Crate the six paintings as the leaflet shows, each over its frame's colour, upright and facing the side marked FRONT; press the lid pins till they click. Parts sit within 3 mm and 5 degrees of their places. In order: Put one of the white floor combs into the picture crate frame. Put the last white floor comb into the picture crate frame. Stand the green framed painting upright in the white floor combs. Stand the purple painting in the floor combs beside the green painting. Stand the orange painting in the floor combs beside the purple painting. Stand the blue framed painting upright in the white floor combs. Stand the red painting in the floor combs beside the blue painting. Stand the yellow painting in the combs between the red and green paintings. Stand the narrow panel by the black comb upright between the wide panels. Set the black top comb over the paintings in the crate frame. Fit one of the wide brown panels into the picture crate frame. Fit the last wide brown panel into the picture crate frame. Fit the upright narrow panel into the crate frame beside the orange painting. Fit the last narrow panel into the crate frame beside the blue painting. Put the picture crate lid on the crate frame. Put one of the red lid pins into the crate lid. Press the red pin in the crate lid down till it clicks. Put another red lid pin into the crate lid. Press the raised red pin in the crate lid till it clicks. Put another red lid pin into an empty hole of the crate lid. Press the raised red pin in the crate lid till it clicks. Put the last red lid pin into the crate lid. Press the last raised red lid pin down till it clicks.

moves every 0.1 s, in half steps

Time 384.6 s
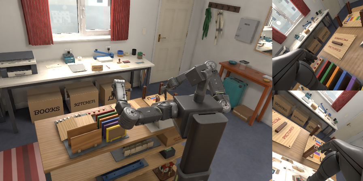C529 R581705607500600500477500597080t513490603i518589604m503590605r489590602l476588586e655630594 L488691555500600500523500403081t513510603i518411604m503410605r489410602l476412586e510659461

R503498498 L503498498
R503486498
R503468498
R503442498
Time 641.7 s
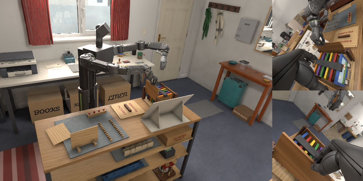C529 R562712668506600500584495553002t513530604i518544606m503544605r489544603l477540592e471665629 L584684716500600500515500599081t513510603i518411604m503410605r489410602l476412586e530652781

R494610502
R496594501e503544512
R496572501
R496556501
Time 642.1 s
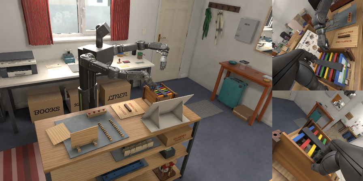C529 R562726668506600500584495554002t513530604i518544606m503544605r489544603l477540592e471673630 L584684716500600500515500599081t513510603i518411604m503410605r489410602l476412586e530652781

R494542499
R494530499
R494518499
hold
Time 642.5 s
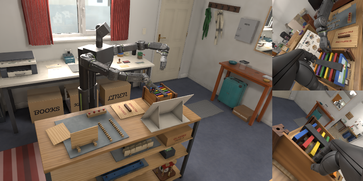C529 R562731668506600500584495554002t513530604i518544606m503544605r489544603l477540592e471676631 L584685716500600500515500599081t513510603i518411604m503410605r489410602l476412586e530652781

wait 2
Rt500506498i500498499m500499499
R494502499t500499500i500501500m500499500r500499500
Rm500501500r500501500l500501500
R494500499t500499500i500502501m500502500r500502500l500502500
R493486497t500498500i500503501m500503500r500503500l500503500
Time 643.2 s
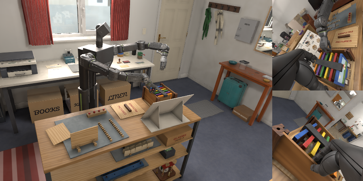C529 R562731668506600499584495553005t513528605i518545606m503546605r489545603l477541592e471676630 L584685716500600500515500599081t513510603i518411604m503410605r489410602l476412586e530652781

R492468495t500497500i500504501m500504500r500504500l500504500
R483452485500504500500t500496500i500509499m500505500r500507500l500507500
R470446469500510500500t500499500i500511499r500506499l500509500
R451456443500518500500t500501500i500506499e455452431
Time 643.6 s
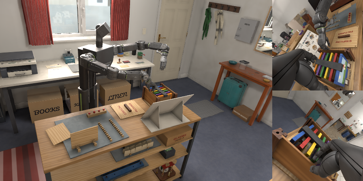C529 R560724665506600499586495551015t513525605i518554606m503551605r489552602l477549592e469673627 L584684716500600500515500599081t513510603i518411604m503410605r489410602l476412586e530652781

R430470419500524500500t500502500i500501499l500506500e436454413
R414484398501528502500e421458404
R403494389501532502500t500498500i500500499m500504501r500503500l500505500
R401500385501534502500t500497500i500502500m500504500l500504500
